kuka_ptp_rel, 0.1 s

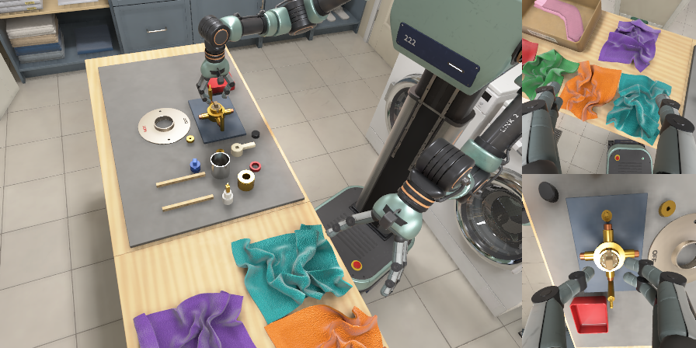R joints 11 43 89 43 -100 17, 459 -481 115, 0 0 -100, 95 -30 0, 40, tips 0 -29 145, 12 28 146, -12 28 146. L joints 24 0 113 0 -102 90, 603 238 279, 58 0 -82, 0 -100 0, 126, tips 0 75 145, 12 -74 147, -12 -74 147. Torso joints 792. Base. Camera 994 346 933, -43 -46 -78, -78 62 7

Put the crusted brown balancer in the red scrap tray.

R: PTP_REL {A1 -0.08, A2 -0.47, A3 -0.62, A4 -0.53, A5 0.55, A6 -0.42}
R: GRIP(31.3)
